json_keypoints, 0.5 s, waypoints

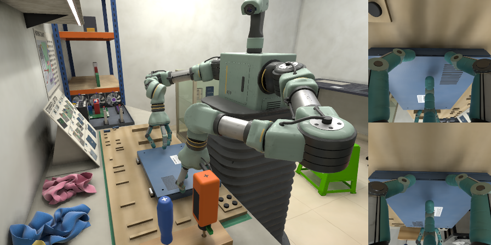R 412 -87 54, 2 27 -96, -87 47 11, 58, tips 0 -35 146, 32 21 147, -33 19 147. L 410 217 53, 3 -21 -98, 85 52 -8, 55, tips 0 37 146, 34 -16 146, -28 -16 145. Base. Camera 651 754 467, -36 -87 -33, -92 38 0
{"right": {"points": [409.8, -119.5, 169.2, 446.1, -105.5, 49.3, 378.2, -68.9, 58.1], "thumb": [0.0, -34.9, 146.1], "index": [31.9, 20.9, 146.7], "middle": [-32.5, 18.7, 146.6]}, "left": {"points": [406.2, 242.4, 170.7, 441.9, 236.6, 50.4, 378.2, 197.9, 56.6], "thumb": [0.0, 36.7, 146.0], "index": [34.0, -15.6, 145.8], "middle": [-27.7, -15.9, 145.3]}, "base": [0.0, 0.0, 0.000]}

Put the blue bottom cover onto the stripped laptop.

{"right": {"points": [408.6, -129.4, 168.1, 444.4, -114.0, 48.5, 378.6, -78.8, 56.9], "thumb": [0.0, -35.6, 145.2], "index": [28.8, 17.8, 146.8], "middle": [-32.6, 18.9, 146.6]}, "left": {"points": [405.9, 252.5, 170.1, 440.6, 244.4, 49.9, 378.4, 207.5, 56.3], "thumb": [0.0, 34.9, 145.6], "index": [29.8, -17.3, 145.8], "middle": [-28.7, -17.0, 146.3]}}
